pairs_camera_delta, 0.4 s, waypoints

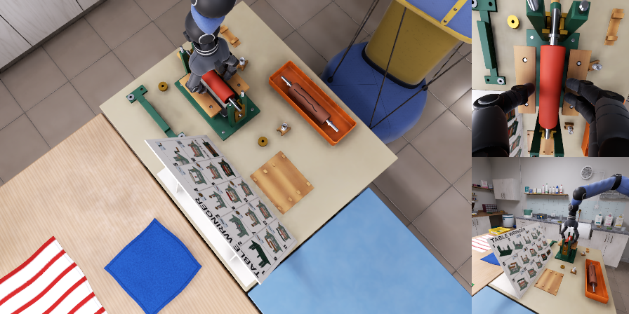R -64 -219 1067, 3 25 97, 77 -62 14, 56, tips 0 -40 176, 15 38 178, -15 38 178. Base. Camera 1107, -3 -25 -97

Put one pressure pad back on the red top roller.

position x=-1 y=-10 z=-40 grip=-1 thumb thumb_x=+0 thumb_y=+0 thumb_z=+0 index index_x=+0 index_y=+0 index_z=+0 middle middle_x=+0 middle_y=+0 middle_z=+0 | base forward=+0 left=+0 turn_left=+0.0
